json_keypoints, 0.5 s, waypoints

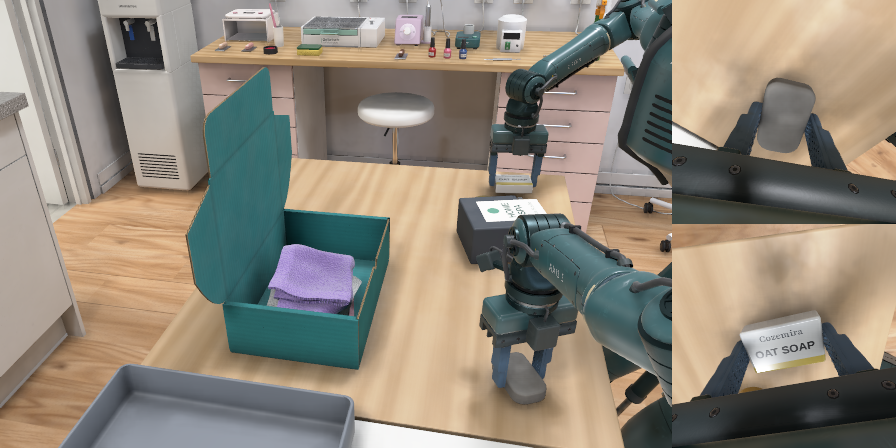R 278 -370 824, 1 0 -100, -99 -12 -1, 78. L 282 232 823, 1 1 -100, -89 -45 -1, 47. Base. Camera 368 877 1411, 21 -84 -50, -97 -22 -3
{"right": {"points": [277.2, -369.5, 944.3, 326.7, -364.0, 824.7, 229.7, -375.4, 823.9]}, "left": {"points": [281.1, 231.0, 942.6, 252.0, 217.0, 822.3, 312.1, 247.3, 823.1]}, "base": [0.0, 0.0, 0.000]}

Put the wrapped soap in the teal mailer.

{"right": {"points": [283.7, -363.3, 1012.5, 331.5, -357.8, 892.9, 237.9, -368.9, 892.1]}, "left": {"points": [283.5, 230.3, 997.7, 256.4, 216.5, 877.3, 312.9, 246.2, 878.1]}, "base": [0.0, -0.2, 0.000]}
